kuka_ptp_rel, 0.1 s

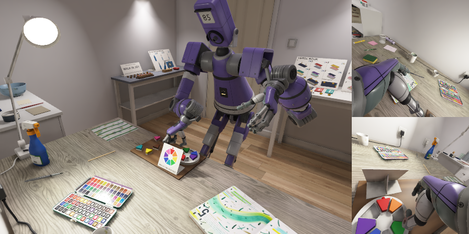R joints 57 7 -54 104 -12 -106 91, 495 0 795, 14 15 -98, 77 -64 1, 26, tips 16 18 106, 16 74 108, 6 43 72, -10 41 64. L joints 36 51 26 131 57 -87 87, 483 324 1057, 47 -62 -62, -69 -70 18, 96, tips 15 12 123, 21 -106 124, 4 -106 125, -13 -107 122. Torso joints 398. Base. Camera 1134 571 1342, -69 -61 -40, -66 75 -1

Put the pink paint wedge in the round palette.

R: PTP_REL {A1 -0.60, A2 4.40, A3 0.57, A4 3.55, A5 2.62, A6 0.73, A7 -2.42}
R: GRIP(24.8)
L: PTP_REL {A1 0.04, A2 0.02, A3 -0.05, A4 0.03, A5 -0.02, A6 -0.02, A7 0.05}
